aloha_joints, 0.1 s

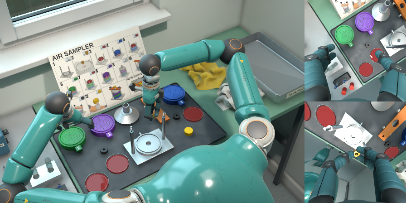R joints 122 55 -74 110 109 -93 134, 421 -69 189, -1 -1 -100, 63 -78 0, 5, tips 0 -11 145, 12 11 146, -12 11 147. L joints 79 68 -25 116 -96 96 -65, 514 194 198, 35 -25 -90, -58 -81 0, 98, tips 0 58 145, 12 -57 147, -12 -57 147. Torso joints 415. Base. Camera -433 431 1222, 62 -36 -70, -52 -85 -1
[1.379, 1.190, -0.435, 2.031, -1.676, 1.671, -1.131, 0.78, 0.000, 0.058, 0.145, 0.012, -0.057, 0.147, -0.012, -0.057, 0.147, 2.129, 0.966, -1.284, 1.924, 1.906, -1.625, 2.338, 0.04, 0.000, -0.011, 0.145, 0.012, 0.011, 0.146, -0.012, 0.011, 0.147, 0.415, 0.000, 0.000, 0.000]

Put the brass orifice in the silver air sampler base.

[1.380, 1.190, -0.433, 2.032, -1.674, 1.672, -1.130, 0.78, 0.000, 0.058, 0.145, 0.012, -0.057, 0.147, -0.012, -0.057, 0.147, 2.054, 0.916, -1.328, 1.941, 1.800, -1.546, 2.360, 0.00, 0.000, -0.002, 0.142, 0.012, 0.004, 0.144, -0.012, 0.003, 0.144, 0.415, 0.000, 0.000, 0.000]
